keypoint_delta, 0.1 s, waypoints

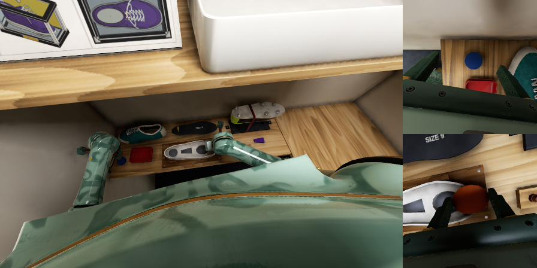R 66 644 285, -7 92 39, 99 1 17, 67. L -427 631 201, -38 92 2, 7 1 100, 110. Base. Camera 716, 0 88 47, 100 0 0

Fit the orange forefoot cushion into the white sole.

R450502494508500502492500498 L500500499500499501500500501 B501499500
